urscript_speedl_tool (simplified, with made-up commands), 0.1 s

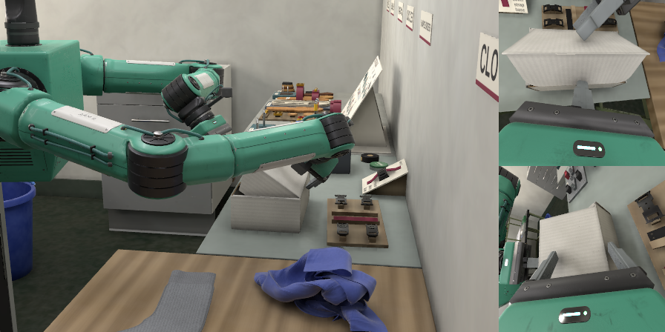R 97 399 1399, -33 55 77, 76 64 -13, 100. L -33 400 1429, 60 76 -24, -37 0 -93, 0. Base. Camera 513, 0 27 96, 100 0 0

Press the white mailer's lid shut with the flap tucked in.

right: speedl(in_tool([-0.001, 0.001, 0.006, 0.00, 0.00, 0.00]), a=5)
right: rq_move(24)
left: speedl(in_tool([0.007, -0.001, 0.022, 0.00, 0.00, 0.00]), a=5)
left: rq_move(248)
set_base([0.000, 0.000, 0.00])
